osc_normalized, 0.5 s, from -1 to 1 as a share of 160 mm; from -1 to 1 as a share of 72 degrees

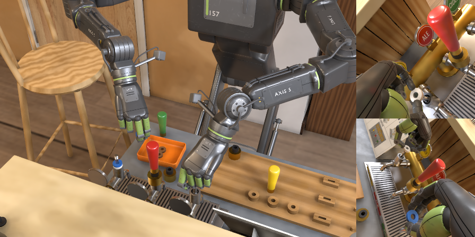R 546 -79 203, 0 0 -100, 74 67 0, 18, tips 15 29 124, 24 62 125, 6 63 126, -10 41 60, -21 40 54. L 627 115 171, -1 0 -100, -94 34 0, 9, tips 18 -30 106, 18 -65 107, 6 -45 64, -10 -42 57, -22 -41 52. Base. Camera 1284 384 985, -69 -33 -65, -42 91 -2

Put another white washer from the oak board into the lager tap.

[0.000, 0.000, 0.000, 0.000, 0.000, 0.000, 0.94, 0.000, 0.000, 0.000, 0.000, 0.000, 0.000, 0.000, 0.000, 0.000, 0.000, 0.000, 0.000, 0.000, 0.000, 0.000, -0.001, 0.002, -0.085, 0.000, 0.000, 0.000, 1.00, 0.000, 0.000, 0.000, 0.000, 0.000, 0.000, 0.000, 0.000, 0.000, 0.000, 0.000, 0.000, 0.000, 0.000, 0.000, 0.000, 0.000, 0.000]
